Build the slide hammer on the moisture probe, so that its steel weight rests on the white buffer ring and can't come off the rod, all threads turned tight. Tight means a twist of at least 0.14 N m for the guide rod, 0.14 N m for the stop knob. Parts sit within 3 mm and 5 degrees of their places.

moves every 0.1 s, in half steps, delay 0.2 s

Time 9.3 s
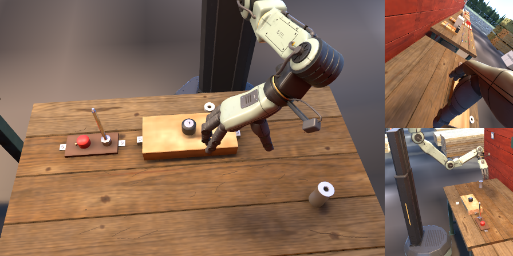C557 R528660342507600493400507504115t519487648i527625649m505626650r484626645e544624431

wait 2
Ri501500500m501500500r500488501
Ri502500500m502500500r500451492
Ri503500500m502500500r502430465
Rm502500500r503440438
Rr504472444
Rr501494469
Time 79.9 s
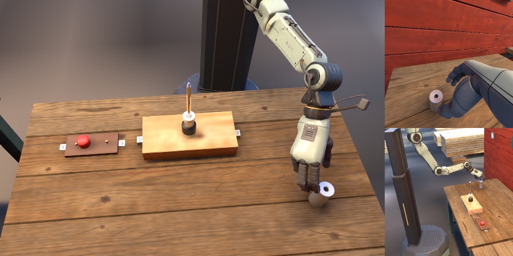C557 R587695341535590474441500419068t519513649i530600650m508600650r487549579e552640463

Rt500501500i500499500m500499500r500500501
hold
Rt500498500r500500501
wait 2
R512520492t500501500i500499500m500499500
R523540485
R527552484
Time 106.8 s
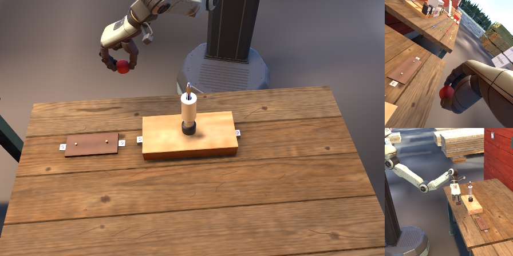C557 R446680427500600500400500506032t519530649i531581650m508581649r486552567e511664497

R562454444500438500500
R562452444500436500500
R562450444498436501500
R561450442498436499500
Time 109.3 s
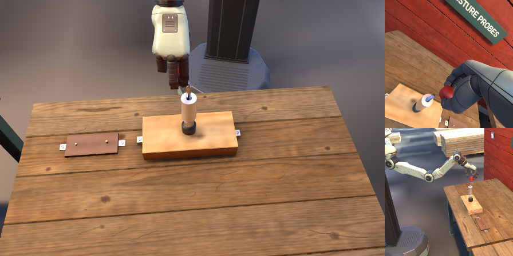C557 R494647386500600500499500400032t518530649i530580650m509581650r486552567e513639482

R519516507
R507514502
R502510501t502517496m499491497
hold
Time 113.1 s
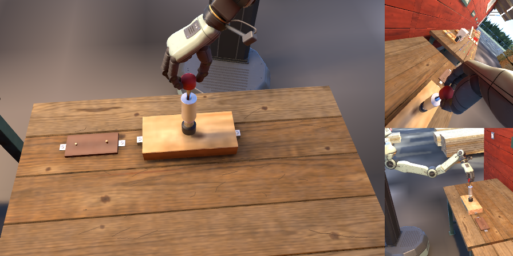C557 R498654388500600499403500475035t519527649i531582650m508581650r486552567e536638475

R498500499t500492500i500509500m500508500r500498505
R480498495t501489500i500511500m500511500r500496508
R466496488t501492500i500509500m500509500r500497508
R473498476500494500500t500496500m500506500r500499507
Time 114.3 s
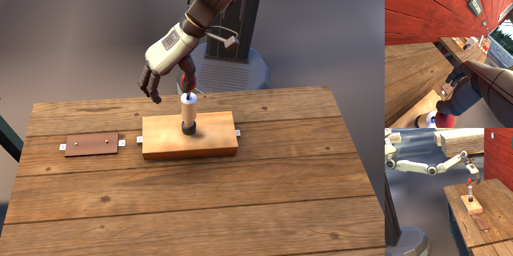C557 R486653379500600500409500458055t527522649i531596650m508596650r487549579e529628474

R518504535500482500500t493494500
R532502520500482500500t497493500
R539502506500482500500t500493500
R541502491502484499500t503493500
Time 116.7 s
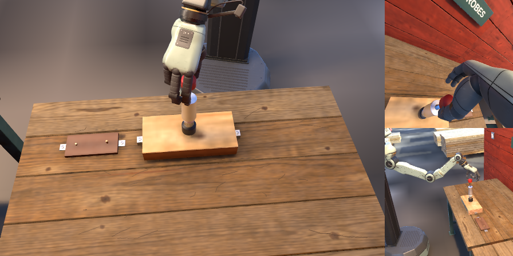C557 R500654381500600500464500407071t517506649i531596650m508596650r487549579e524645481

R473500470498484501500t499512499
R462500487498484501500t496511499
R456500505498484501500t493506500
R461502523498484501500t490500500
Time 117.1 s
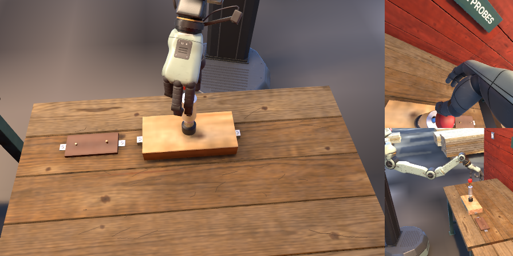C557 R498654373500600500475500403059t528518648i531596650m508596650r487549579e522636478

R474504536500482500500t489493501
R497506542500482500500t491487501
R520504538499482498500t496485501
R533500524499482498500t500488501
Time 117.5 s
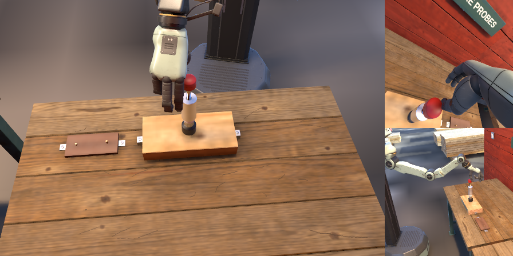C557 R492654377499600500485500401047t519529647i531596650m508596650r487549579e516637480

R537500513502486499500t504491501
R528502505502492499500t507496501
Rt509500500
Rt508503500
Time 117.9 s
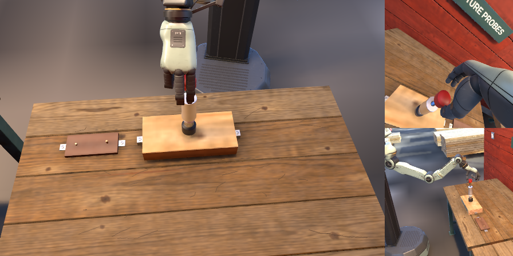C557 R498655383500600500499500400066t512511648i531596650m508596650r487549579e517643482

R498500499t507506500
Rt505508500
Rt504509500
R509498494t503509500
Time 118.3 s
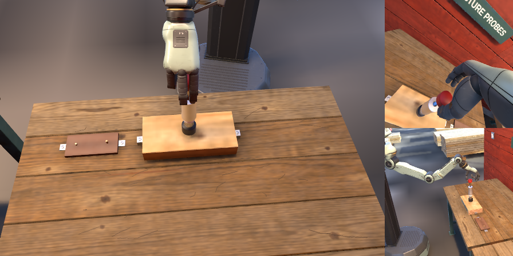C557 R498655383500600500500500400067t519509648i531596650m508596650r487549579e517644482

R522498488t503510500
R529500478t502511500
R524500465t501513500
R508500459t499514500
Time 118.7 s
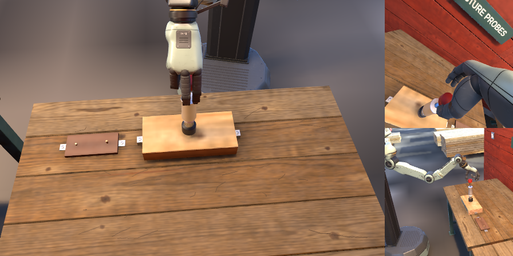C557 R501655383500600500500500400067t522510649i531596650m508596650r487549579e518644482

R487500458t496512499
R469498467t495506499
R455498485t494501499
R453500504t493497500
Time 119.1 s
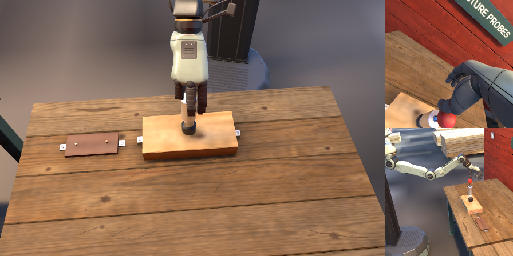C557 R503655375500600500500500400054t525523649i531596650m508596650r487549579e520637479

R459500523t493492501
R473502538t494487501
R493504543t497484502
R514504538t501483501
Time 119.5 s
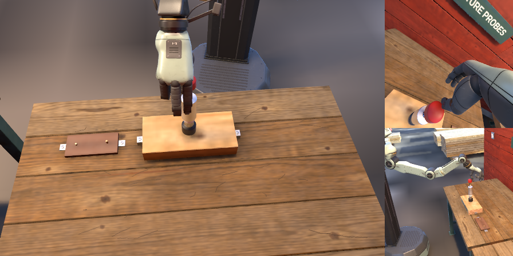C557 R494654376500600500499500400046t517531647i531596650m508596650r487549579e516633479

R531502525t504487501
R533500522t507492500
R519500532t508497501
R505500534t505502500
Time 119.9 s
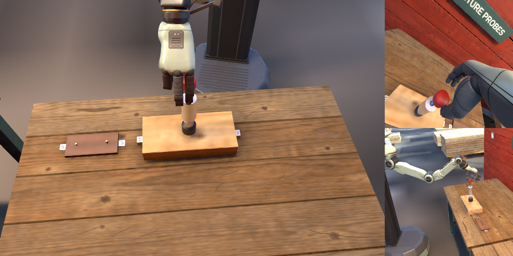C557 R497655383500600499500499400066t513510648i531596650m508596650r487549579e516643482

R495500522t501505500
Rt500506500
hold
Rt500503500
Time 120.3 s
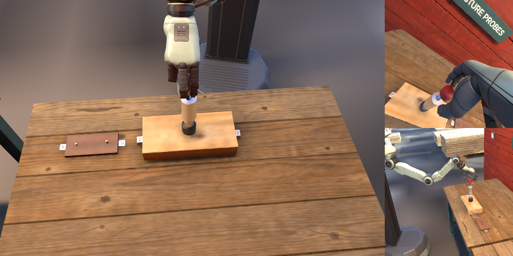C557 R499655389500600499499499400064t520513649i531596650m508596650r487549579e517649485

R500498500
hold
R498498501
hold
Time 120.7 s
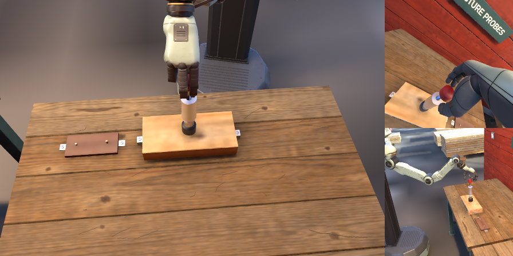C557 R499655388500600500499500400061t520516649i531596650m508596650r487549579e517648484

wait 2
R500498500t500503500i500496500m500497500
Rt500505500i500495500m500495500
Ri500495500m500495500
R500502500t500504500i500494500m500495500
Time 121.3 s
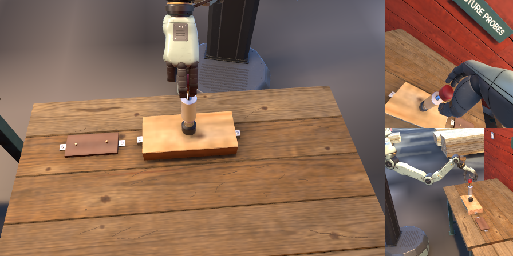C557 R498655388500600500499500400059t520517649i531595650m508595650r487549579e517648484

Rt499504500i500494500m500495500
Ri500494500m500495500
Rt500504500i500494500m500495500
Rt500504500i500494500m500495500
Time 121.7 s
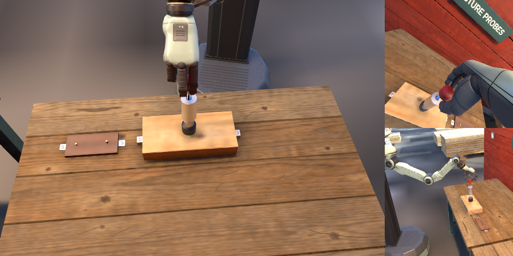C557 R498655388500600500499500400047t520522649i531588650m508589650r487549579e517648484

Rt500504500i500494500m500495500
Rt500504500i500499499m500495500
Rt500504500i500500499m500495500
Rt500501500i500496499m500499500
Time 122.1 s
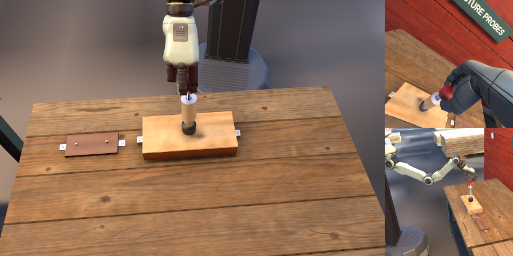C557 R498655388500600500499500400037t519527649i531582651m508582650r487549579e517648484

Rt501508498i499492499m500496498r500500499
Rt501516497i499488498m500492497r500500496
Rt502521495i498486497m500489496
Rr500500496
Rt502521494i498486496m499489496r500500497
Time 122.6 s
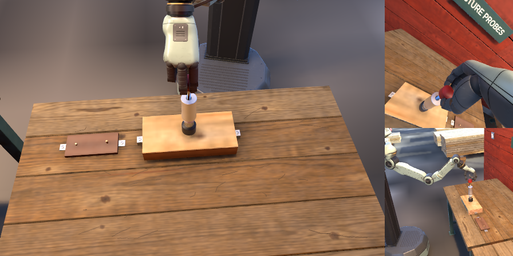C557 R498655388500600500499500400033t520529649i531581650m508580650r487549578e517648484

Rr500500497
Rr500501497
hold
R501500502500502500500r500501497
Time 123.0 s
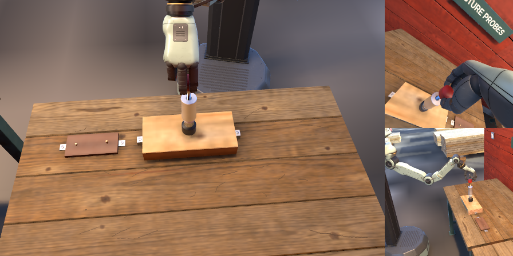C557 R498655388500600500499500400031t520530648i531581650m508580650r487549573e517648484

R501500502500518500500
R501500502500534500500r500501497
R501500502500548500500
R500500500500558500500
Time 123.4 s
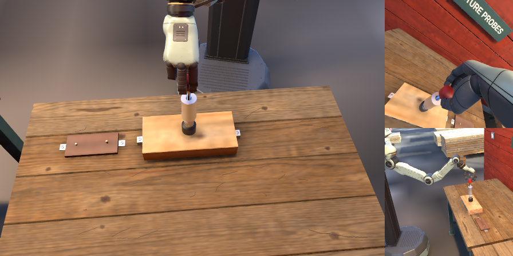C557 R498655388500600500497500400031t519530648i531580650m507580650r487550570e518648484

R498500501501562502500
R498498501501562502500
R498498501500560500500t507521495m500489496r500501499
R499498502500558500500
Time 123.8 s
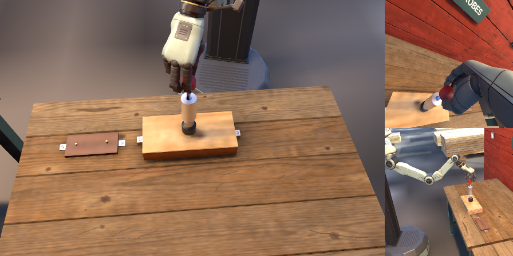C557 R498655388501600499461500408031t516530648i532580650m507580650r486551568e525650483

R501498502501550502500t510521495
R500498500502540501500
R502498499502530501500t513521495i497487497m500492497
R504498499500522500500
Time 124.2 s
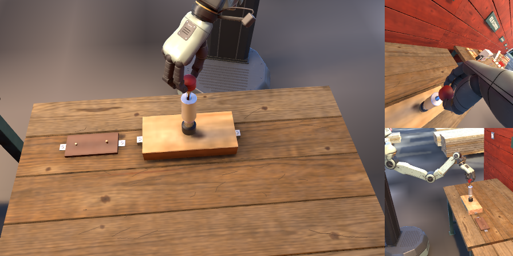C557 R498655388500600499423500437029t513530648i532579650m508578649r486552567e531648480

Rt514522495i497486496m500494498
hold
Rt515521495m500496499
R505498495500500500500
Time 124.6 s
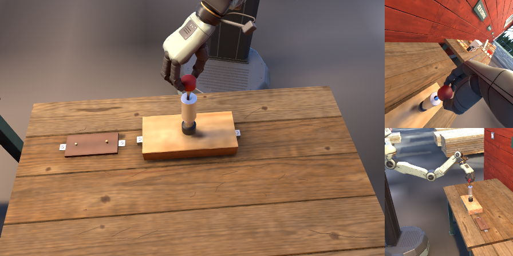C557 R497655389500600500413500450028t513531648i532580650m508575648r486552567e533645479

R505500495500502500500t516522495i497485496
R505500495500512500500
R505498495500522500500t517522494
R507500494500528500500
R507500494500530500500
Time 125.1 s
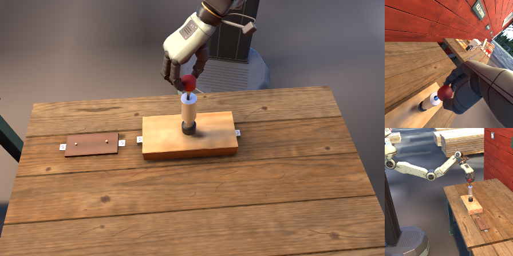C557 R497655389500600500411500454027t513531648i532580650m508575648r486552567e534644478

R506498492500520500500
hold
Ri497484495m500499499
R506498490498500499500
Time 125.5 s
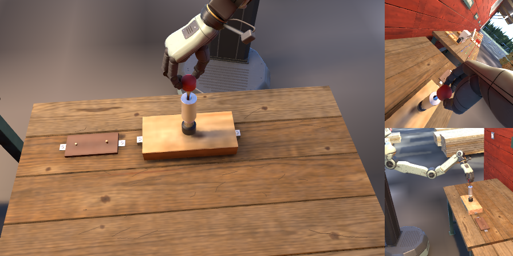C557 R497655390500600500404500471025t512532648i531580651m508573648r486552567e535640476

hold
hold
Rt512516497i497488497m500499500
Rt505505499i499496499
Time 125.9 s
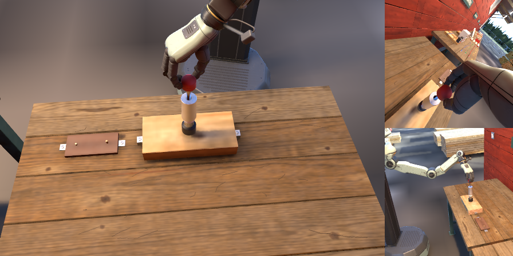C557 R497655390500600500404500471026t513532648i531580651m508574648r486552567e535640476

Rt500499500i501500500m500501500
Ri501501500
R506500492t501500500m500501500
Rt502500500i500501500m500501500
Rt502498500i499503500m500502500
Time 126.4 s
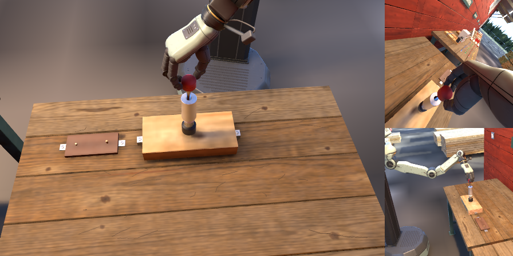C557 R498655389500600500404500472030t511529648i532581651m508576648r486552567e535639476

R503498495t504494500i499507499m500509500r500499504
R503480497t507490500i499509499m501514500r500499506
R501458502t507488501i500510500m501518501r500499506
R491440513494502502500t504489501i500510500r500499507
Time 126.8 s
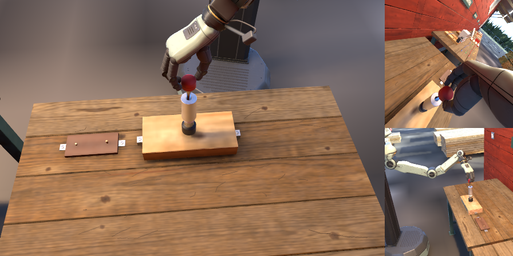C557 R498654388500600500404500472036t512527648i531584651m507579648r486551568e536639476

R478436525488504503500t502490501i500510500m500510501r500499506
R465454538485504504500t500491500i500510499m500509500r500498505
R457476547478506504500t500490500i500510500m500510500
R452486554474508505500t500494500i500507500
